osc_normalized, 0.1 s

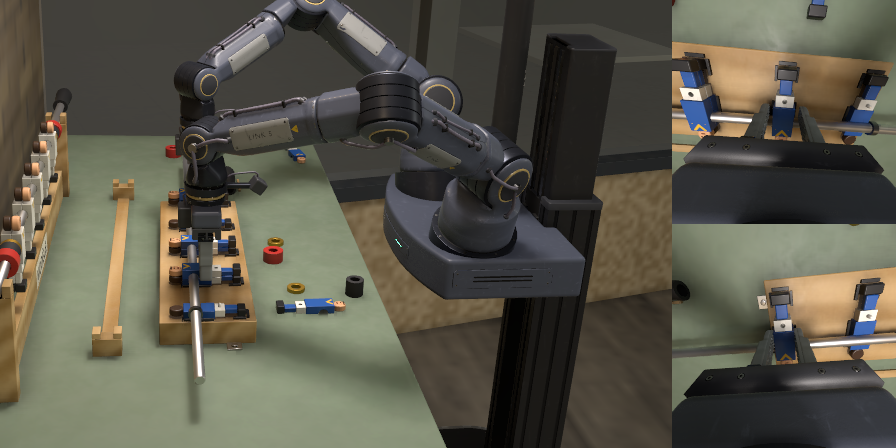R 554 -122 74, -3 0 -100, 1 100 -1, 29. L 559 238 70, -1 -1 -100, 1 100 -1, 42. Base. Camera 638 1759 779, -18 -91 -38, -98 17 6

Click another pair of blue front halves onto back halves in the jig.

[0.000, 0.000, 0.000, 0.000, 0.000, 0.000, 0.24, 0.000, 0.000, 0.000, 0.000, 0.000, 0.000, 0.24, 0.000, 0.000, 0.000]
